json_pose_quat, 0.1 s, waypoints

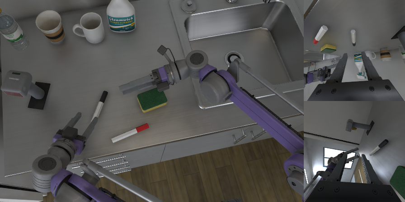R 539 310 147, -9 98 -16, 17 -14 -97, 45. L 486 446 101, 71 -39 -59, 48 88 0, 44. Camera 191 316 945, 34 -9 -93, -21 -98 2
{"right": {"position": [0.539, 0.310, 0.147], "rotation": [0.648, -0.755, -0.095, -0.022], "gripper": 0.045}, "left": {"position": [0.486, 0.446, 0.101], "rotation": [0.438, 0.219, 0.864, -0.113], "gripper": 0.044}}

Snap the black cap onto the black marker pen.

{"right": {"position": [0.538, 0.311, 0.147], "rotation": [0.651, -0.753, -0.095, -0.021]}, "left": {"position": [0.478, 0.451, 0.117], "rotation": [0.443, 0.217, 0.863, -0.111]}}
